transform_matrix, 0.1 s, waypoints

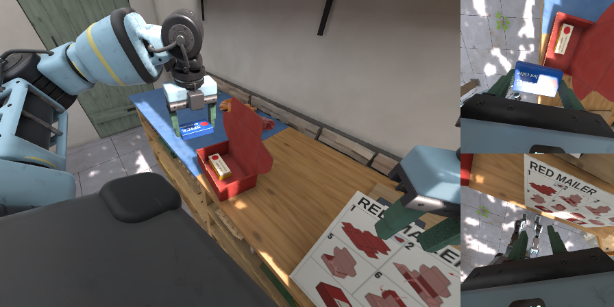R 390 -44 347, 0 1 -100, 42 -91 -1, 40. L 384 396 323, 2 9 -100, 94 -34 -1, 84. Base. Head 43 41. Camera 158 57 576, 55 51 -66, 68 -73 0
right matrix: 0.906 0.424 -0.004 0.390 0.424 -0.906 0.013 -0.044 0.002 -0.013 -1.000 0.347; gripper: 0.040
left matrix: 0.335 0.942 0.018 0.384 0.938 -0.336 0.085 0.396 0.086 -0.012 -0.996 0.323; gripper: 0.084
base: 0.000 0.000 0.000
head: 0.749 0.722

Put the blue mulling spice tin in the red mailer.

right matrix: 0.905 0.424 -0.001 0.391 0.424 -0.905 0.013 -0.044 0.004 -0.012 -1.000 0.347
left matrix: 0.330 0.944 0.023 0.412 0.940 -0.330 0.088 0.380 0.090 -0.008 -0.996 0.273; gripper: 0.074
head: 0.744 0.722
